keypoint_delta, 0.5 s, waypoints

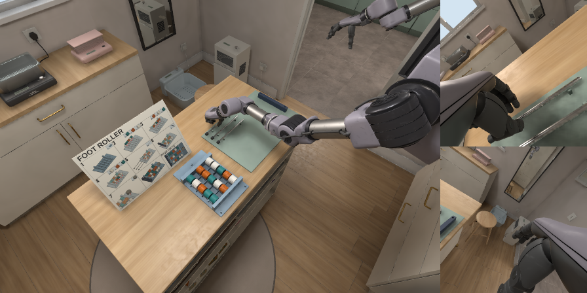R 581 637 1084, 0 100 0, -63 0 78, 96, tips 15 -12 123, 26 105 124, 5 106 125, -16 106 122, -40 102 103. L -22 940 827, 0 100 0, 75 0 -66, 19, tips 15 -29 124, 22 -64 125, 5 -64 125, -11 -40 66, -27 -38 59. Base. Camera 1837, 0 81 58, 100 0 0

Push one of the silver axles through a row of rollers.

R500500500t500500500 L500520500497500503503500497t500500500i500500500m500500500r500501499l500500499
